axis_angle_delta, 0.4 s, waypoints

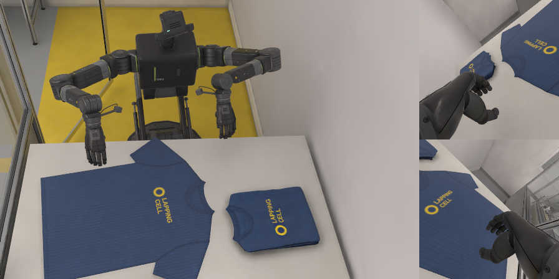R 613 -339 1016, 0 0 -100, 100 4 0, 46, tips 15 17 124, 21 77 125, 4 77 126, -12 78 122, -27 80 109. L 527 168 996, 0 0 -100, -100 -4 0, 45, tips 15 -17 124, 21 -76 125, 4 -77 125, -12 -77 122, -27 -79 109. Base. Camera 1776 -247 2465, -62 19 -76, 20 98 8

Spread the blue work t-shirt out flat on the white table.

right position: 1.3 -13.7 -7.8; rotation: -0.03 -0.37 0.93 1.2; gripper: 4.5; thumb: 0.0 0.0 0.0; index: 0.0 0.0 0.0; middle: 0.0 0.0 0.0; little: 0.0 -0.1 0.0
left position: 3.9 -7.7 -7.5; rotation: -0.34 -0.14 0.93 0.8; gripper: 4.5; thumb: 0.0 0.0 0.0; index: 0.0 0.0 0.0; middle: 0.0 0.0 0.0; ring: 0.0 0.0 0.0; little: 0.0 0.0 0.0
base: 0.0 0.0 0.0
